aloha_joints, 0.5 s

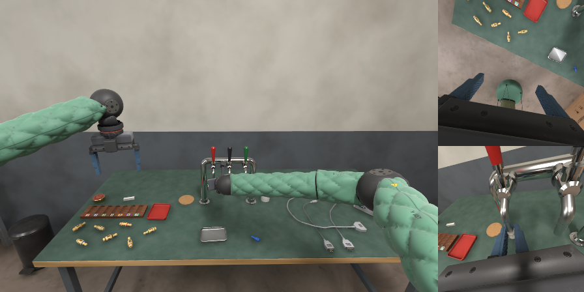R joints 83 38 -101 85 17 -40 -96, 1060 -201 996, 89 10 -45, 11 -99 0, 15. L joints 91 38 -77 95 92 -104 57, 827 158 1230, 0 0 -100, 0 -100 0, 110. Torso joints 758. Camera 158 -21 1555, 91 -21 -37, -22 -97 0
[1.592, 0.661, -1.337, 1.656, 1.600, -1.811, 1.000, 1.00, 1.444, 0.667, -1.770, 1.476, 0.301, -0.693, -1.675, 0.13, 0.758]

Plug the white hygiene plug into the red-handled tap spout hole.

[1.593, 0.664, -1.335, 1.665, 1.602, -1.812, 1.005, 1.00, 1.463, 0.680, -1.772, 1.501, 0.318, -0.705, -1.687, 0.06, 0.758]
